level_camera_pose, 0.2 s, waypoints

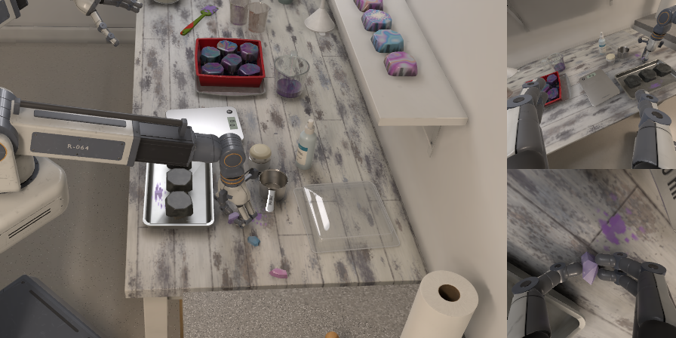R 54 1305 1248, 11 99 5, 74 -5 -67, 17, tips 0 -20 129, 12 13 131, -12 15 130. L -275 992 1662, 85 50 -15, -28 20 -94, 126, tips 0 75 145, 12 -74 147, -12 -74 147. Camera 1308, 5 67 74, 100 -8 0
R514826562511599505574495433017t500500500i500500500m500500500 L431748665585550485472520406126t500500500i500500500m500500500

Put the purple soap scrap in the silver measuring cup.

R514820562511599506574496433002t500504499i500497499m500496499
